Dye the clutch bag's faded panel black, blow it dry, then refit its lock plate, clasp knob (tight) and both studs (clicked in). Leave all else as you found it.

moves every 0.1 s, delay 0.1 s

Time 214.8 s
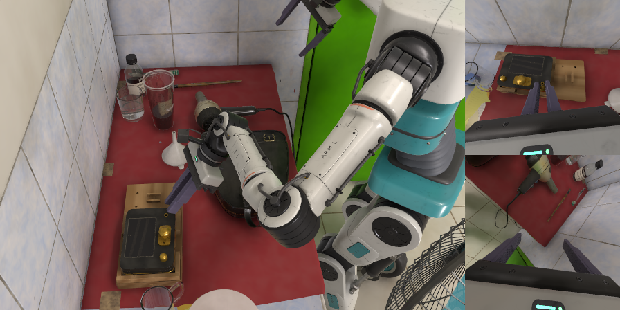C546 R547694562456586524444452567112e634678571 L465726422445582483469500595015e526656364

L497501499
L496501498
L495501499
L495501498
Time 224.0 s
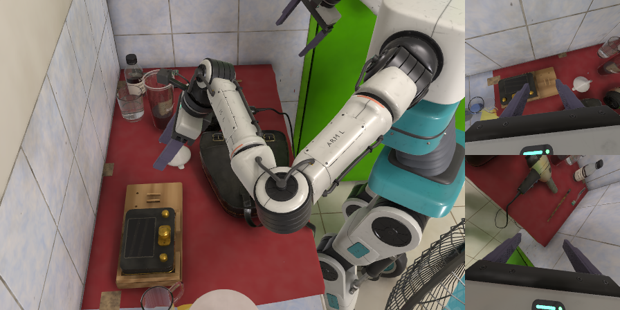C546 R547694562456586524444452567112e634678571 L461691437450586508510496599069e522642361

L499486525499513506500
L500493513500507503500
L500497505500503501500
hold
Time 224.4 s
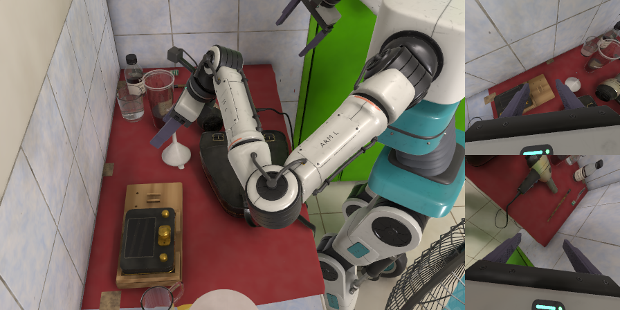C546 R547694562456586524444452567112e634678571 L461686446445582515526500597069e519645366

L499500501
hold
hold
hold
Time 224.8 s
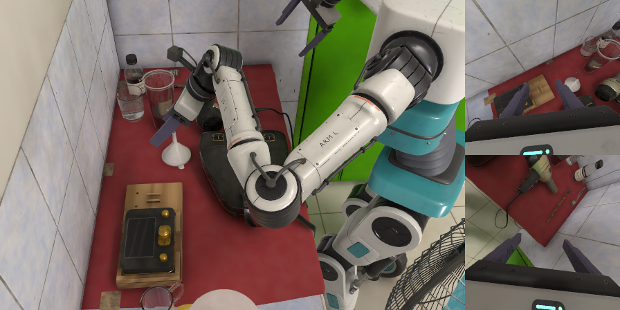C546 R547694562456586524444452567112e634678571 L461686447445582515527500596069e519646366

hold
hold
B498500500
B488500500
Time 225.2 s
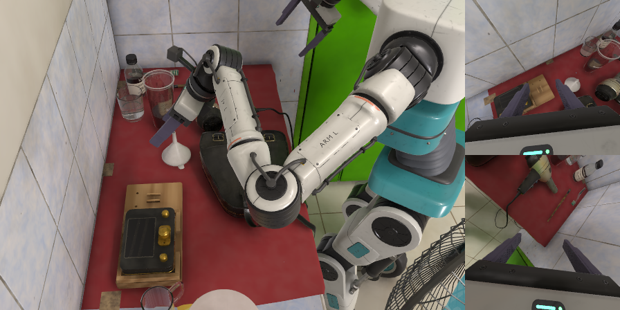C546 R547694562456586524444452567112e634678571 L461686447445582515527500596069e519646366

L501500499 B473500500
L502498498500500501500 B459500501
L502498499 B450500501
B447500500
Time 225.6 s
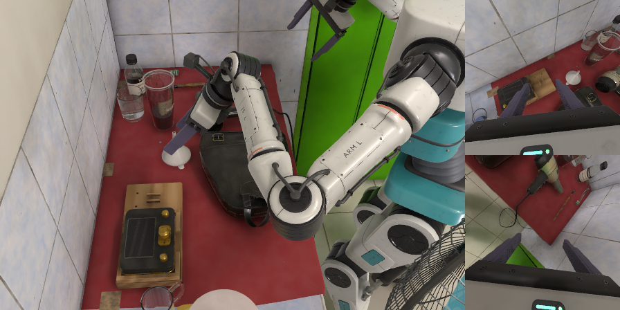C546 R558694555456586524443452567112e642678565 L472686439445582515526500596069e528646360

B452500500
B463500501
B478500501
hold
